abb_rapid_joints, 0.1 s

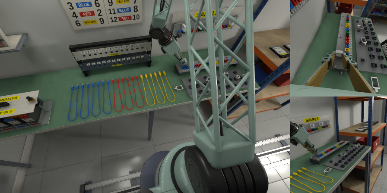R joints 2 44 118 -70 41 152, 707 -228 931, 1 -62 -79, -100 0 -1, 31. Torso joints 162. Base. Camera 49 195 1579, 53 -12 -84, -22 -98 0
MoveAbsJ [1.6,43.8,117.5,-69.6,41.2,151.5], vmax, fine, tool0;
g_MoveTo 30.5;
Set_torso [162.4];
Set_base [0.0,0.0,0.0];

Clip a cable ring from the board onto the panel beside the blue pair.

MoveAbsJ [2.0,43.6,117.4,-68.7,40.6,150.2], vmax, fine, tool0;
g_MoveTo 45.5;
